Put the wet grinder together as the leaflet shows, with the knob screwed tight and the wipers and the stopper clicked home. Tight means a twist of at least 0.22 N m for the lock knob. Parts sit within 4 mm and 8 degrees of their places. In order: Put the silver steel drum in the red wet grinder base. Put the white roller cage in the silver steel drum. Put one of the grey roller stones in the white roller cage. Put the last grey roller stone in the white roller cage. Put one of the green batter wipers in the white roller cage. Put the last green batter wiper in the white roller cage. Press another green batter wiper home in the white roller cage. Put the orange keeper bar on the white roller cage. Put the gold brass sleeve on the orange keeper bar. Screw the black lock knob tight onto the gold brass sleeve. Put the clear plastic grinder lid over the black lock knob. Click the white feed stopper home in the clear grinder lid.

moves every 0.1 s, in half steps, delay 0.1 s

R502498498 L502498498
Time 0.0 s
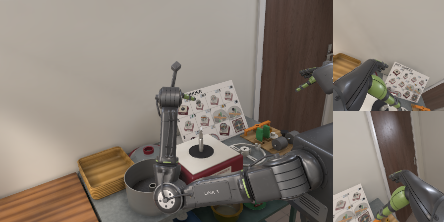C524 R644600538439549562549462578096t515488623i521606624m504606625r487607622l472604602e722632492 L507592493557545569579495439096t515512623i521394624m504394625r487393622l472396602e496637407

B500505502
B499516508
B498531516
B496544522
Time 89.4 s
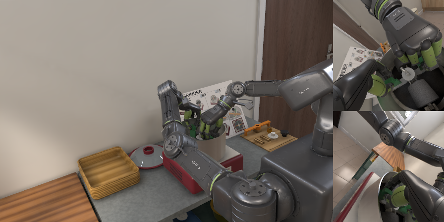C524 R535637490482598500414484452007t514533624i523555625m505556625r490543556l478541551e637599501 L520637515500600500414500449007t515466623i524444625m506443624r490459556l478459551e504615437

R498498500 L496506501r500498499
R498492498 L496500501
R500488498 L498494498
R501488496e502490498 L499490496
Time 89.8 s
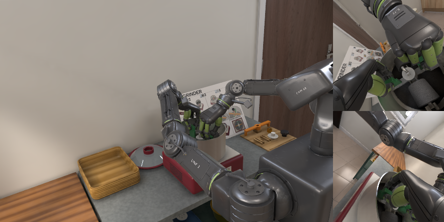C524 R535636490484599499414485451007t514533624i524555625m505556625r490543556l478541551e636598501 L520638515500600498414499449007t515466624i524444625m506443625r490457556l478459551e505614438

L499490496
hold
hold
hold
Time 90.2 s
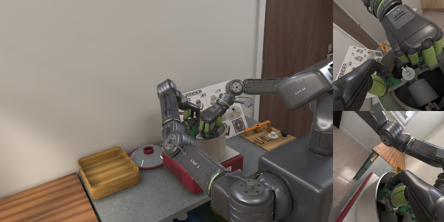C524 R535636490484599499414485451007t514533624i524555625m505556625r490543556l478541551e636597501 L520637515500600498414499449007t515466624i524444625m506443625r490457556l478459551e504614438

hold
hold
hold
hold
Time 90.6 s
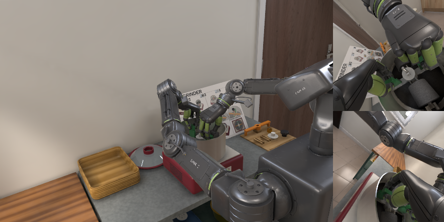C524 R535635490483599499414485451007t514533624i524555625m505556625r490543556l478541551e637597501 L520637515500600498414499449007t515466624i524444625m506443625r490457556l478459551e504614437

hold
hold
hold
R499498496t507545475i495479489m499480488 L502498498t505459477i494523489m498520488
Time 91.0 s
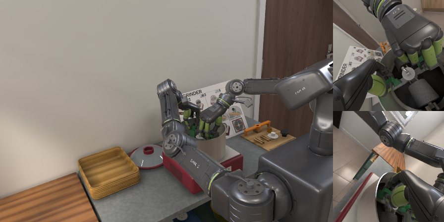C524 R535635490483599499414485451007t514533624i524555625m505556625r490543556l478541551e637597501 L520637515500600498414499449007t515466624i524444625m506443625r490457556l478459551e504614437

R499502494t503522492i498490496m500491495 L502502498t502480493i497511496m499510495
Rt500499500i500501500m499500500 Lt500501500i500499500m499500500
R501494496t500498500i500502500m499503500 L500496498t500502500i500497500m499498500
R499476496t500496500i500504500m499504500 L500476498t500504500i500495500m500496500
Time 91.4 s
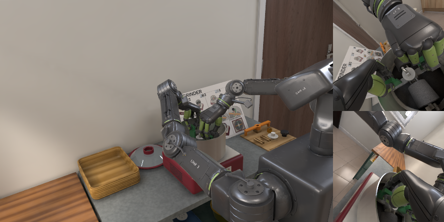C524 R535636490483599499414485451011t514531625i524556625m505557625r490543556l478541551e636597501 L520637515500600498414499449011t515468624i524443626m506442625r490457556l478459551e504614437

R502458500t501490499i500514499m500513499r500499502l500499501 L499456496500498498500t500507500i500489500m500490500r500501502l500501502
R507446507500502500500t501484499i500520499m500517500r500498506l501498505 L495444493497492492500t500507500i499491500r500502506l501502505
R517444516500506500500t501489500i500515500m501513500r500499505l501499504e509476495 L487446492492484487500t500503500m500495500r500501504l500501504
R534452537500512500500t501496500r500499503l501499506e530482495 L480456491489478483500i500499500r500503504
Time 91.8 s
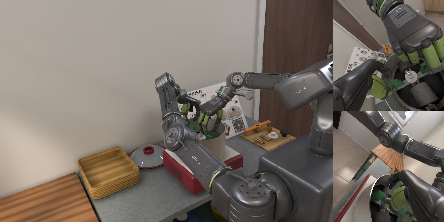C524 R536626491483599499414485452039t515518624i524572625m505572625r490541559l478540554e637594500 L519628515504600497416501446027t515475624i524433626m506433625r490459559l478460554e506608438

R552466559498520498500r500500502e546488495 L476468490489474479500t500499500r500502504l500500502
R556482564498528498500r500500502l500499504 L472478488486472478500
R554492562498534498500r500500502l500500502 L469482484486472478500
R549498557497538496500r500500502 L467486483488474477500r500500502l500500502
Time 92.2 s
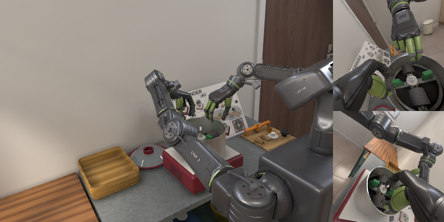C524 R547620503483599501406484468043t515517624i524576625m506575625r490541563l478539559e646591499 L514622513520597489429507429027t515474624i524432626m506433625r490461564l478460557e505602437

R544502552497538496500r500500502 L467490483488474477500
R544506550497536496500r500500502e543492487 L465492483486472478500r500499501
R546508552497536496500 L465494483487472480500r500499501l501500501
R546508552498538498500r500499501 L467494481487472480500
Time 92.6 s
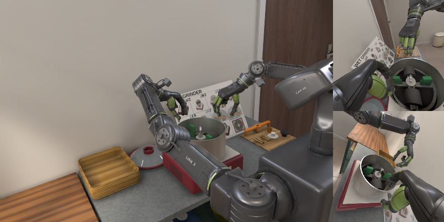C524 R557622516486599502401486496043t515517624i524576625m506575625r490541565l478539559e657590496 L507620511539591486447510416027t515474624i524433626m506433625r490460565l478460559e499604434

R544510552498538498500 L467496481486472478500
R544512550497536496500 L465500483486474478500l500501501
R544514550499536496500 L465500483488474477500
R544516550499538496500 L465500481488472477500
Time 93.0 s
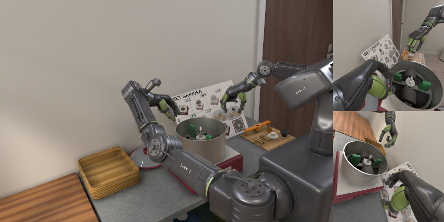C524 R568625527489599503404488525043t515517624i524576625m506575625r490540566l478539559e665591494 L500619508556582487467507406027t515474624i524433626m506433625r490460566l479461560e492610429

R544516550498538498500e519496491 L465504481486472478500
R544518550498538498500 L462504479487474480500
R544518550497536496500 L462506479489476481500
R544520550497536496500 L465508481492482485500
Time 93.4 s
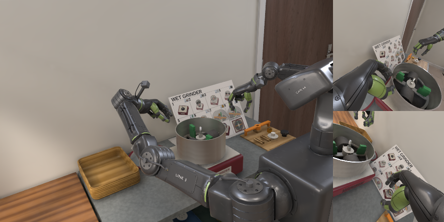C524 R578629539491600504415491552043t515517624i524576625m506575625r490540566l478539559e670591492 L492620504570571493489501401027t515474624i524433626m506433625r490460566l479461560e486617424

R542522550497538496500 L471506484495490493500
R542524550497538496500 L482504491
R544526548498536498500 L493504493500500500500
R544526548498536498500e498498500 L497502496
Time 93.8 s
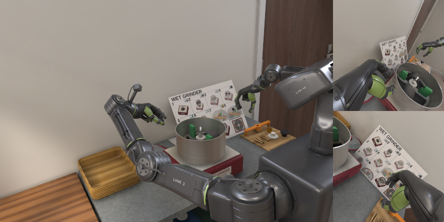C524 R587635550495600503433494574043t515517624i524576625m506575625r490540566l478539559e671592491 L487621502574567496496498400027t515474624i524433626m506433625r490460566l479461560e483620421

R542528546497538496500
R540526547499538496500
R540532547499536496500 L501498496
R540534547497536496500
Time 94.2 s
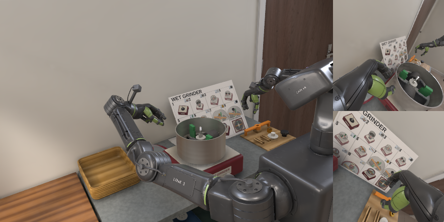C524 R597641561497600502456497590043t515517624i524576625m506575625r490540566l478539559e670592492 L487622502574567496495499400027t515474624i524433626m506433625r490460566l479461560e483620421

R539538545497536496500
R542546546498536498500
R542554550498534498500e472514514
R540562547500526498500e472518514
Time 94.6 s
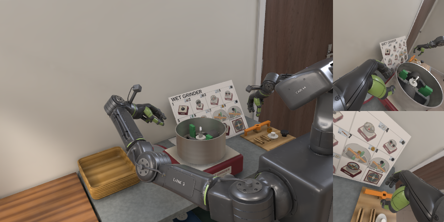C524 R607652572499600499482500598043t515517624i524576625m506575625r490540566l478539559e667595494 L487622502574567496495499400027t515474624i524433626m506433625r490460566l479461560e483620420

R532562536500516498500e476524514
R521552521500508500500
R509538509
R502524502
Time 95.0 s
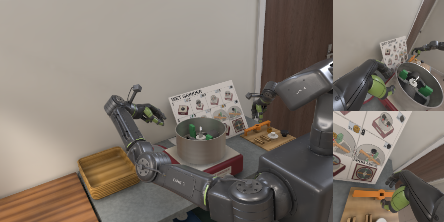C524 R613664579500600499493501600043t515517624i524576625m506575625r490540566l478539559e662600497 L487622502574567496495498400027t515474624i524433626m506433625r490460566l479461560e483620420

R500512498 L499498496
hold
hold
hold
hold
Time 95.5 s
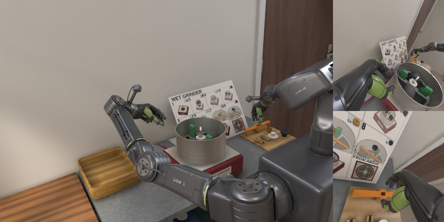C524 R613667580500600499493501600043t515517624i524576625m506575625r490540566l478539559e662601497 L487622502574567496495499400027t515474624i524433626m506433625r490460566l479461560e483620421

hold
R497496496
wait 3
R501512496500502500500
R503526495
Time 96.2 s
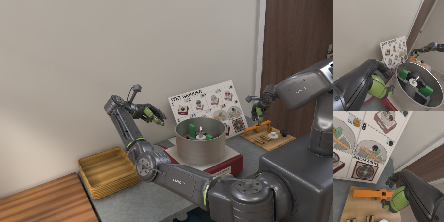C524 R613667580500600499493501600043t515517624i524576625m506575625r490540566l478539559e662601497 L487622502574567496495499400027t515474624i524433626m506433625r490460566l479461560e483620421

R501530496
R501524496
R499516496
R499508496
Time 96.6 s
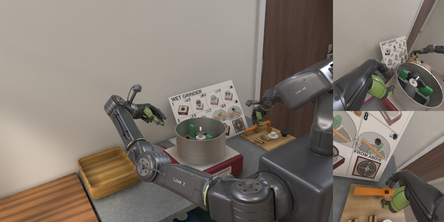C524 R613674579500600499494501600043t515517624i524576625m506575625r490540566l478539559e662604498 L487622502574567495495499400027t515474624i524433626m506433625r490460566l479461560e483620421

hold
hold
hold
Rt500505500i500495500m500496500
hold
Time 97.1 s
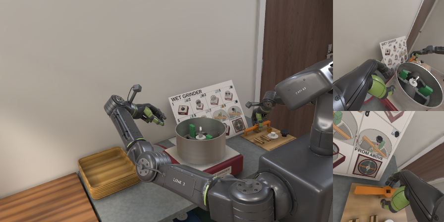C524 R613675579500600499494501600043t515517624i524576625m506575625r490540566l478539559e662605498 L487622502574567496495499400027t515474624i524433626m506433625r490460566l479461560e483620421

Ri500495500m500496500
Rt500503500i500495500m500496500
Rt500503500i500495500m500496500
Rt500503500i500495500m500496500
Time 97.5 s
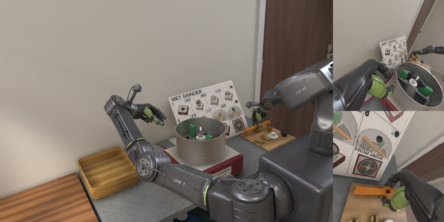C524 R613675579500600499494501600031t515523624i524569625m506570625r490540566l478539559e662605498 L487622502574567496495499400027t515474624i524433626m506433625r490460566l479461560e483620421

R500498498t500499500i500498500m500495500
Rt500503500i499498500m500499500
Rt501512497i499495498m500496498r500501498l501500498
Rt501520495i498492497m500493497r500500497
R500486498t501518495r500500497l501500497
R500466498t501518496i499490498m500492497r500500497
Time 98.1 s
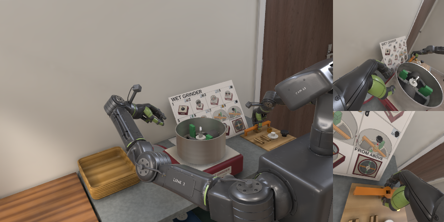C524 R613675579500600499494501600027t516525624i524566625m506567625r490540564l479539558e661605498 L487622502574567496495499400027t515474624i524433626m506433625r490460566l479461560e483620421

R497438494m500491497r500500497l501500497e501470496
R492412489r500500497
R481398481t501519495r500500497l500500498
R469398470i498490497r500501497l500500498
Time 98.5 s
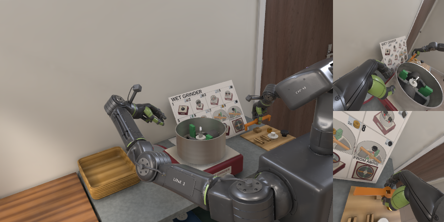C524 R612663578500600499494501600027t515525624i524566625m506567625r490540561l479539555e663599497 L487621502574567495495499400027t515474624i524433626m506433625r490460566l479461560e483620421

R460406462500502498500t502520494m500490497l500501498
R450414453r500501498e485458492
R441424444500500500500l500501499e479456493
R436432439
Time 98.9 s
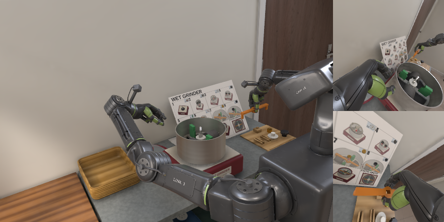C524 R604643571500600499495501600026t515525624i524566625m506567625r490541558l479540552e662591495 L487622502574567495495499400027t515474624i524433626m506433625r490460566l479461560e483620420

R433440435r499501499l500501499
R429448434
R427454432e457464497
R427460430r500502499e452462493
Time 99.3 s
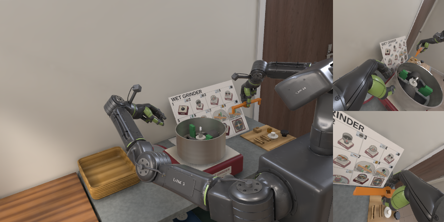C524 R589630558500600499494501600026t515525624i524566625m506567625r490542556l478541551e657583494 L487622502574567495495499400027t515474624i524433626m506433625r490460566l479461560e483620421

R426464428e448466494
R424468429e444472494
R422472427e440474493
R422478427e436474490
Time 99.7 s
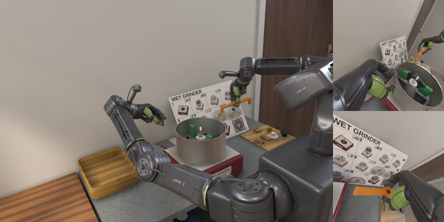C524 R572623543500600499494501600026t515525624i524566625m506567625r490543556l478541551e646575492 L487621502574567496495499400027t515474624i524433626m506433625r490460566l479461560e483620421

R424480427e433476488
R424484427e431480486
R422488427e427484483
R424492427e424486479
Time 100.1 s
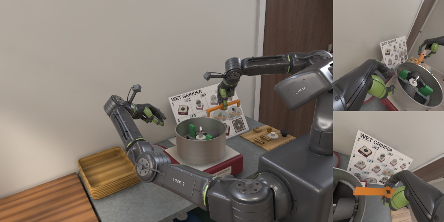C524 R555619527500600499494501600026t515525624i524566625m506567625r490543556l478541551e632569489 L487622502574567495495499400027t515474624i524433626m506433625r490460566l479461560e483620421

R424496427e423490475
R426500428e423496473
R433506435e429500474 Le498492498
R447508447
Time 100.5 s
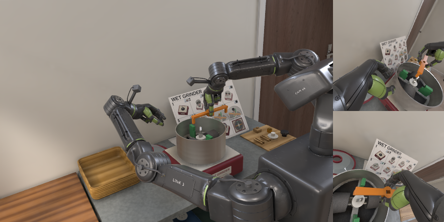C524 R537618512500600499494501600026t515525624i524566625m506567625r490543556l478541551e616567484 L487622502574567496495499400027t515474624i524433626m506433625r490460566l479461560e483620421

R464510463
R481512479
R495512491
R502508498
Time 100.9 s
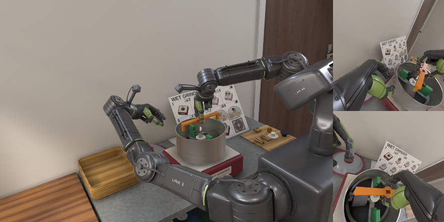C524 R528621503501600499494501600026t515525624i524566625m506567625r490543556l478541551e606568481 L486622502574567496495499400027t515474624i524433626m506433625r490460566l479461560e483619420

R502506500
R502504500
R502502498
R504500499
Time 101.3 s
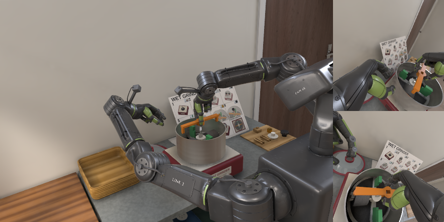C524 R527623503500600499494501600026t515525624i524566625m506567625r490543556l478541551e606568481 L487622502574567496495499400027t515474624i524433626m506433625r490460566l479461560e483619420

R504500499
R504500499
hold
hold
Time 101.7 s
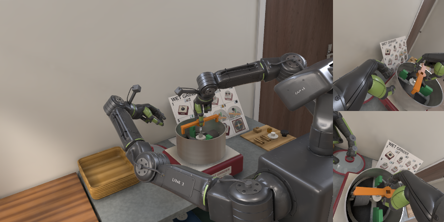C524 R528623503500600499494501600026t515525624i524566625m506567625r490543556l478541551e606569481 L487622502574567496495499400027t515474624i524433626m506433625r490460566l479461560e483619420

hold
hold
hold
R504498499
R506498501
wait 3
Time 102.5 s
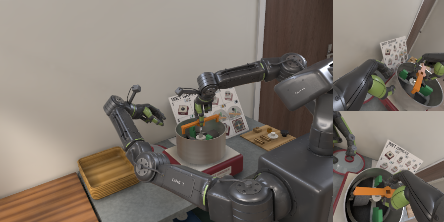C524 R528624503500600499494501600026t515525624i524566625m506567625r490543556l478541551e606569481 L487622502574567496495499400027t515474624i524433626m506433625r490460566l479461560e483619420

R502502500
R502506500
R502510498
R502518498
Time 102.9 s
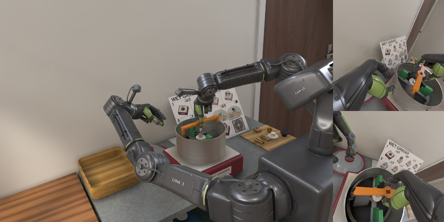C524 R528625503500600499494501600026t515525624i524566625m506567625r490543556l478541551e606569482 L487622502574567496495499400027t515474624i524433626m506433625r490460566l479461560e483619420

R502530500
R504538499
R504534499e492510503
R504528499
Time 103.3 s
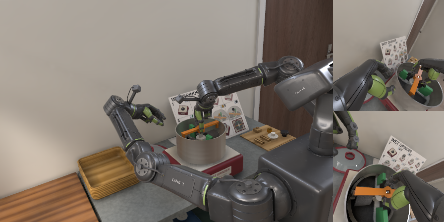C524 R528632503500600499494501600026t515525624i524566625m506567625r490543556l478541551e605572483 L487622502574567496495499400027t515474624i524433626m506433625r490460566l479461560e483619420

R504522497
R502520500
R502516500m499489495l500501500
R504510499
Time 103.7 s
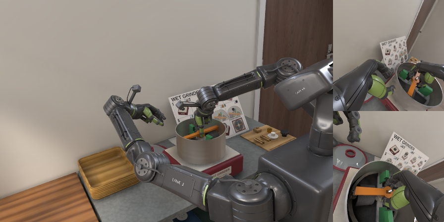C524 R528637503500600499494501600026t515525624i524566625m506567625r490543556l478541551e605573484 L487622502574567496495499400027t515474624i524433626m506433625r490460566l479461560e483619420

R504504499
Rt502520494m500491496
R504500499500500498500
hold
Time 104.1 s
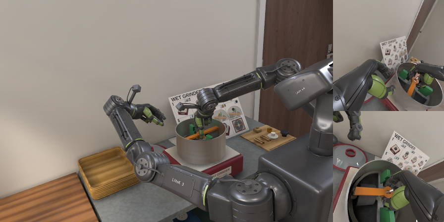C524 R528638503500600499494501600026t515525624i524566625m506567625r490543556l478542551e604574484 L487622502574567496495499400027t515474624i524433626m506433625r490460566l479461560e483619420

hold
R504498499t502515496i499493498m500493497
R504494499t501505499i500498499m500497499
R504476499t500499500i500501500m500501500
R504454501t500497500i500503500m500503500
R511428504502498502500t499496500i500505500m500505500
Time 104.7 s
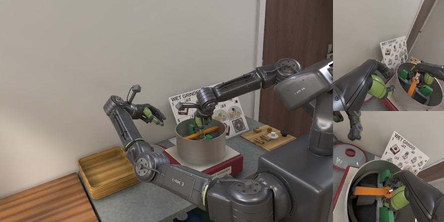C524 R528638503501600499494501600028t516524624i524567625m506567625r490543556l478542551e604573484 L487622502574567496495499400027t515474624i524433626m506433625r490460566l479461560e483619420

R520414511t499494500i499509500m500507500r500498504l501498503e525466490
R536420523500496500500t499496500i499506500r500499503l500499503e538470496
R552440536498494500500t500499500r500498506l500499504e554482510
R571466552500492500500l500499502e572494521
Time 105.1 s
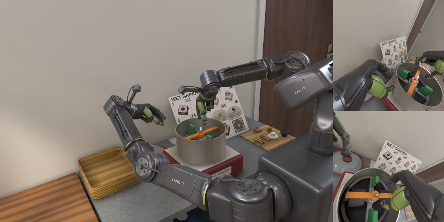C524 R532620506501600500492500600042t515518624i524575625m506575625r490542559l478541553e611567482 L487621502574567496495499400027t515474624i524433626m506433625r490460566l479461560e483619420

R582484560500490500500r500500504l501498504
R586504562500490500500r500500502l501499504
R586516560500490500500r500500502l501499503
R584526560500488500500r500500502l500500502e587528523
